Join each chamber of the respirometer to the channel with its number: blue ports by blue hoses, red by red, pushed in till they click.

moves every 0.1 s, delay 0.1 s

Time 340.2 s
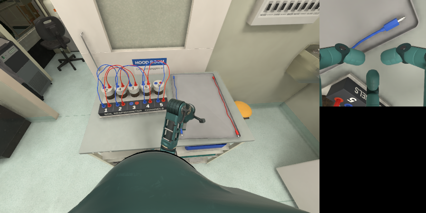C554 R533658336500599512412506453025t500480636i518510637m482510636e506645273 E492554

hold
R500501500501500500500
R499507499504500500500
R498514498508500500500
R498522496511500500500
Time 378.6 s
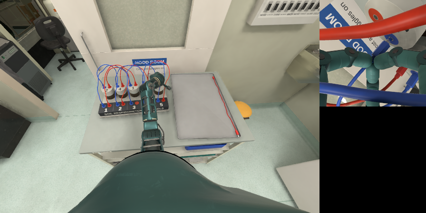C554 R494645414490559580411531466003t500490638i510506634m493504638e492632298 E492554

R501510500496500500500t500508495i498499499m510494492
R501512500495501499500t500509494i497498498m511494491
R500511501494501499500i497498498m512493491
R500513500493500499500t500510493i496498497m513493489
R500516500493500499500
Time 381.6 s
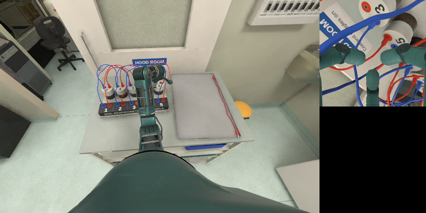C554 R493624394493580560413524458024t500480637i518510636m482510636e490628302 E492554

R499478451t500499500
R504486447
R513488444t500496501
R524488444503502498500t500494501
R543488454502504498500t500493501
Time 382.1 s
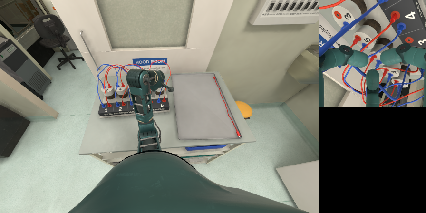C555 R495621364491586550414519453021t500484635i518510636m482510636e491632294 E492554

R557490466500505498500t500492501
R561495479498504497500t500493501
R560497488497504496500t500492502
R561495491497504495500
R567491487498505495500t500489503
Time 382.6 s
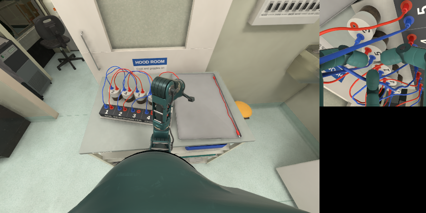C555 R520626354493591541413514453021t500484635i518510636m482510636e507634292 E492554

R574487481499506496500t500488503
R578487479500506497500t500487503
R577490481499505497500t500487503
R571493485499505497500t500488502
R566494487498505498500t500489502
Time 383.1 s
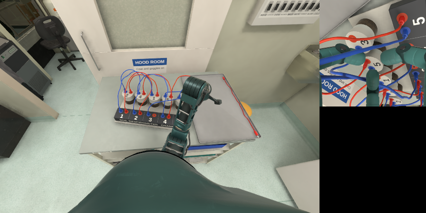C555 R547627349497595532412512454024t500480637i518510636m482510636e519633293 E492554

R564495487498504498500
R567495486499504498500t500491502
R571496484499505498500
R573499483499506498500
R571503483499505498500
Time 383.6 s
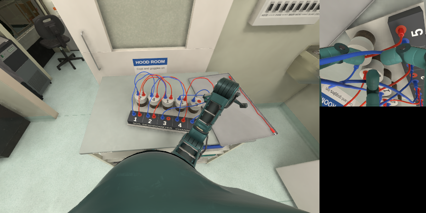C555 R578633343497598521412508454025t500479637i518510636m482510636e538628288 E492554

R567509485499505499500
R563516486499505499500t500492501
R561521486499505500500
R561524485500505500500t500493501
R562527484500506500500
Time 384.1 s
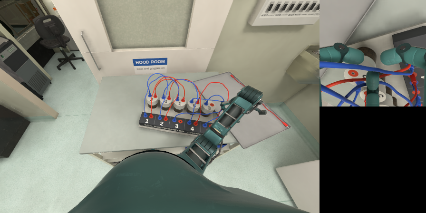C555 R601644339498599514412504453025t500478637i518510636m482510636e546624285 E492554

R560527484500506501500t500493501
R554523485500506501500
R533521492500503503500t500503499
R513511498t500507499
R501501502t500507499
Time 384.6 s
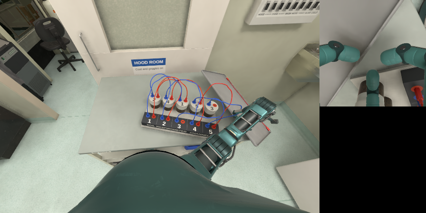C554 R620658335497599511410502456029t500474637i518510636m482511637e552618284 E492554

hold
R502500500
hold
R503500499
R501499499m502499500
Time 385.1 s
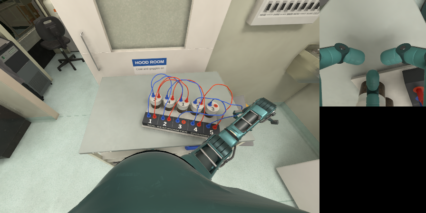C554 R621658335498599512410503457025t500479637i518510636m482511637e553618284 E492554

hold
hold
hold
hold
hold
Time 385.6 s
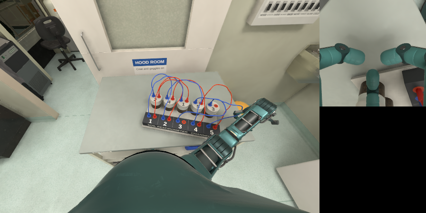C554 R621658334498599512410503457024t500479637i518510636m482510637e554618284 E492554

R501499500
hold
hold
Rm501499499
hold
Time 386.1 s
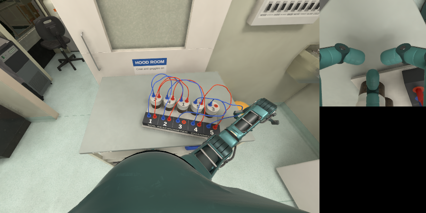C554 R622658334498599512410504457024t500479637i518510636m483510637e554618283 E492554

hold
hold
hold
hold
hold
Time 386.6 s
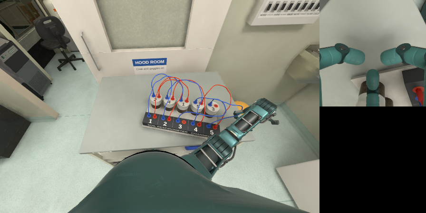C554 R622658334498599512410504457024t500479637i518510636m483510636e554618283 E492554

R500496501t500496500i503502500m496502500
R498492501t500491500i508505500m490506500
R497490501t500487503i513507504m484509504
R497491501t500486509i515509512m478513513
R497492502t500484515i515509515m476514516
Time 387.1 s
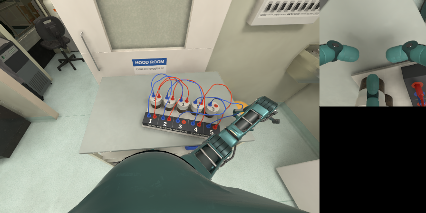C554 R620654334498599512410504457053t500467640i529517641m468519641e554618284 E492554

R496492502t500483512i516509511m472516512
R496492501t500482506i516509505m474515504
R497492501t500487502
R497491501t500492500m493504500
R496492501t500496500m509495500
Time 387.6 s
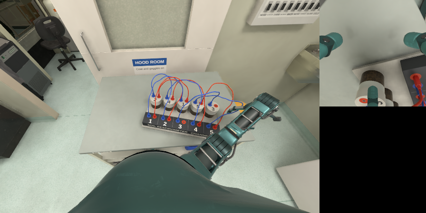C554 R619650335498599512410503457108t500444653i549528652m435538652e554617285 E492554

R496492501m514492500
R496492501m513493500
R496491501
R496492501m503498500
R496492501
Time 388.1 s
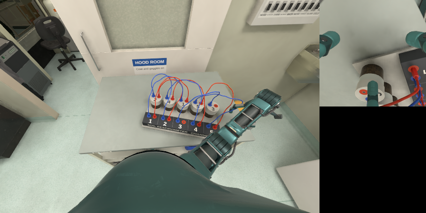C554 R616646336498599512410503457100t500442653i550529652m449530653e553616286 E492554

R496492501
R497492501
R496492501
R495490501
R494488501
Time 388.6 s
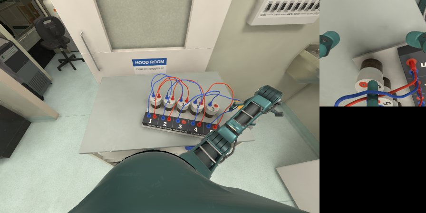C554 R614641336498599512410503457100t500442653i550529652m449529653e553616287 E492554

R492484501
R491481502
R490480502
R489481501
R489481501
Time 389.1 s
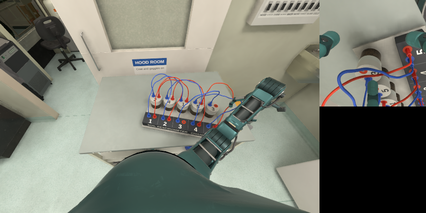C554 R609631337498599512410503457100t500442653i550529652m449529653e553614289 E492554

R490480502
R490480502
R490480501
R491480501500500500500
R492478502
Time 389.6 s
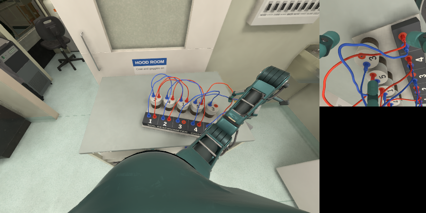C554 R604622338498599512410503457100t500442653i550529652m449529653e553611292 E492554

R493476502500500499500
R495475502501500498500
R495474502501500498500
R495473502501500498500
R496474502501499498500
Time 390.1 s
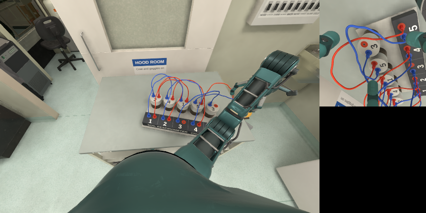C554 R601608339501599513410507458100t500442653i550529652m449529653e554605296 E492554

R496474501500499498500
R495474501500500498500
R496474502501500497500
R496475502
R496479502501500498500
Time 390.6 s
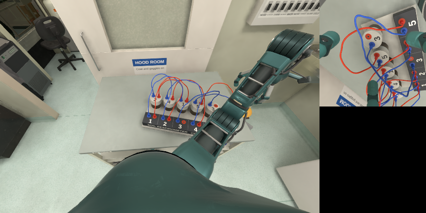C554 R599594340506599515410511457100t500442653i550529652m449529653e556597300 E492554

R497488501
R499495500
hold
hold
R512503498499503499500t500497500i503502501m497502500
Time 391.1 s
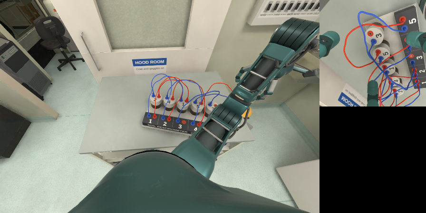C554 R598589340507599515411513457100t500442653i550529652m449529653e556593302 E492554

R526506496498506498500t500491500i508505501m493504500
R538509493497509496500t500486500i512507500m488507500
R546511491496511494500t500483500i515508500m485508500
R550512491495513493500t500483500i516509500m484509500
R550515492496513493500t500488499i511506499
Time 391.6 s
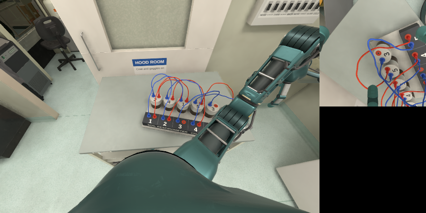C554 R619594336516598506405517472139t500422653i568539653m433539653e560590299 E492554

R548520493496512492500
R546525494496512492500t500498500
R542532496496512492500
R538537498497511492500
R534540499497509491500
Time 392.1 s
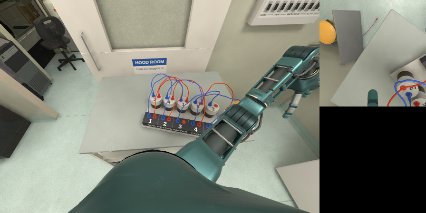C554 R643609333528596494404528492148t500416653i573542652m427542653e563586297 E492554

R531540499498508491500
R525534500500505492500
R518525500501503493500
R509514501
R503504501
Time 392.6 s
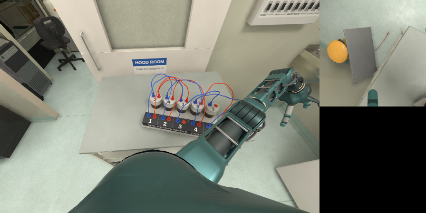C554 R655625332538592489408538499148t500416653i573542652m427542653e564582297 E492554

hold
hold
R498501498503503502500
R496502495506506505500
R494503492508509507500
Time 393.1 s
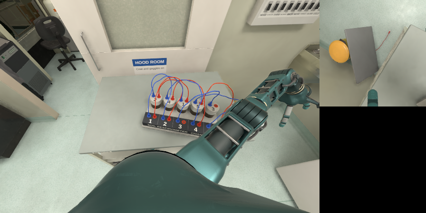C554 R654625332535593492407536505148t500416653i573542652m427542653e565581297 E492554

R492503490510511509500
R492503489511512510500
R492503490511512510500
R492503490511512511500
R492503489511512511500
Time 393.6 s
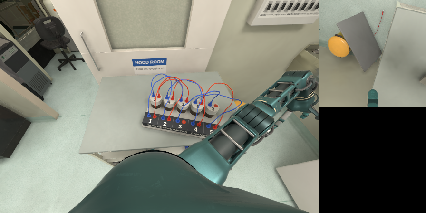C554 R650627327520598504406518528148t500416653i573542652m427542653e568581293 E492554

R492503489511513510500
R492504489511512510500
R492503490511512511500
R492504490511512511500
R492504489511512511500
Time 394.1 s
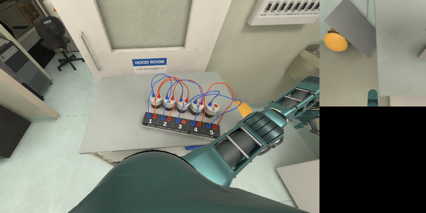C554 R645629322502597524416489552148t500416653i573542652m427542653e572583286 E492554

R492505489511511511500
R492504490511511511500
R492504490511511511500
R492504490511511512500
R492504490511511512500
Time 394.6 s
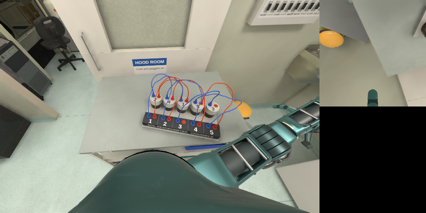C554 R640631317490589545433460563148t500416653i573542652m427542653e575587277 E492554

R492504490511511512500
R492504490511511511500
R493504491511511511500
R493505492511511511500
R493505492511511511500
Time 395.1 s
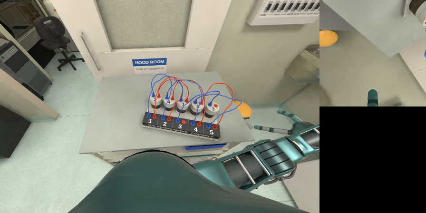C554 R637633313485576563456437564148t500416653i573542652m427542653e576592270 E492554

R493505492511512510500
R493504492511513509500
R493505494511513509500
R494505494511514508500
R494504495510515508500
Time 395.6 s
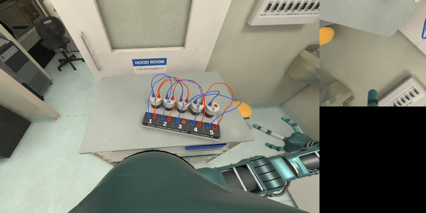C554 R633635310490559581483419557148t500416653i573542652m427542653e574603261 E492554

R494504495510515508500
R494504496510515507500
R494504496509515507500
R495504496509515507500
R496503497508515507500
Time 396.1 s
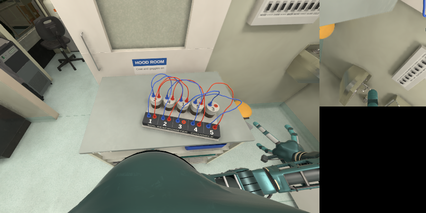C554 R631637308509543590510410542148t500416653i573542652m427542653e566616255 E492554

R495503498508516507500
R495503498507516508500
R495503498506516509500
R496503498505516509500
R496503498504516509500
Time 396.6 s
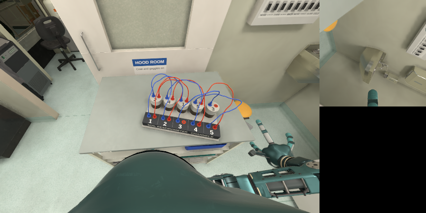C554 R629639306533534588536409522148t500416653i573542652m427542653e556628252 E492554

R496503499504516510500
R496503499504516510500
R496503499504516510500
R496502499504516511500
R496502499503515511500
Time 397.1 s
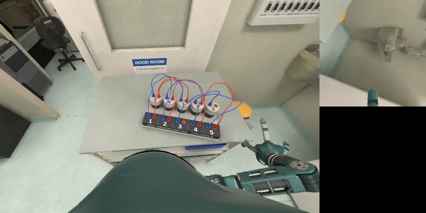C554 R627640305552536578556417501148t500416653i573542652m427542653e549634252 E492554

R496502499503515511500
R497503499504515512500
R497503499504514513500
R497503499504513513500
R497503499504513513500
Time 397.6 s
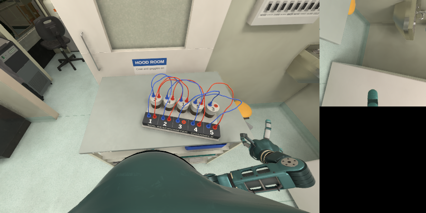C554 R626642304561544566570431481148t500416653i573542652m427542653e546636253 E492554

R496503499505513514500
R496503498505512514500
R497504498504511514500
R497504499504511515500
R497503499504511516500
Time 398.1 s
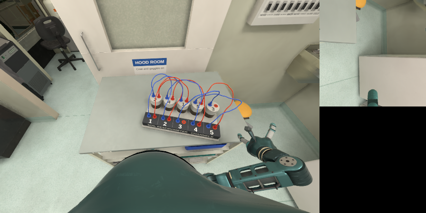C554 R624644303562555555578453459148t500416653i573542652m427542653e545636254 E492554

R497503499503511516500
R497504499503510516500
R496506499503510516500
R496506498501510516500
R496506498500510516500
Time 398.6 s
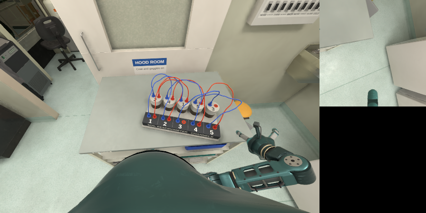C554 R622647302553570547578480441148t500416653i573542652m427542653e547634254 E492554

R496507499499511516500
R495508500498511516500
R494509500496511515500
R493510499495510515500
R493511499494511515500
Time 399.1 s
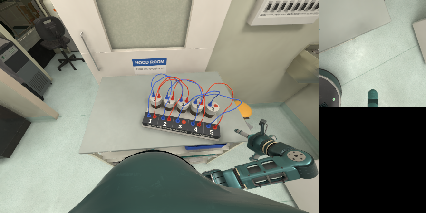C554 R619652302539586534567499426148t500416653i573542652m427542653e550632256 E492554

R493512499493511514500
R493513500492511513500
R493513500492511513500
R493513500492511513500
R493514500491511513500
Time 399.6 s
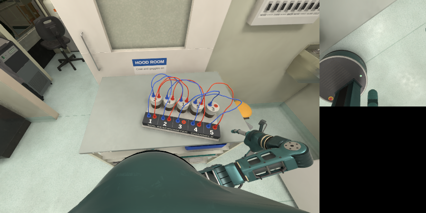C554 R614659301519597516550504413148t500416653i573542652m427542653e553629260 E492554

R493514499491512513500
R493514502492511511500
R495512512494508508500
R497511522497505504500
R499510529
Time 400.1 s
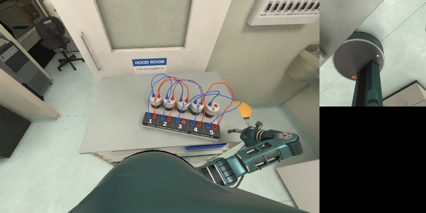C554 R611666304501600500533500406148t500416653i573542652m427542653e555626265 E492554

R499509533500500500500
R500508533
R500508533
R500509533
R500508531
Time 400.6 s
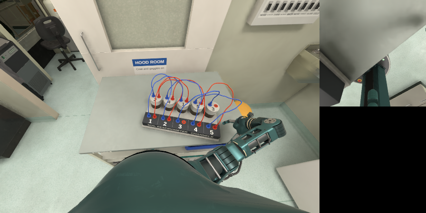C554 R610671321500600499532499405148t500416653i573542652m427542653e557620274 E492554

R500505519
R500501506
hold
hold
R500500500
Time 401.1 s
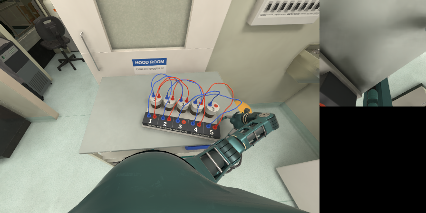C554 R611673328501600500532499405148t500416653i573542652m427542653e558616279 E492554

hold
R500501505
R500503512
R499504519
R498504521500500501500
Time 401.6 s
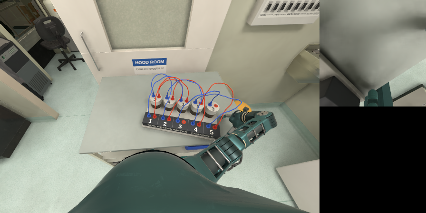C554 R611674331501600500532500405148t500416653i573542652m427542653e559614281 E492554

R495503518
R490502512
R485501508
R482500505
R479501504t500498499
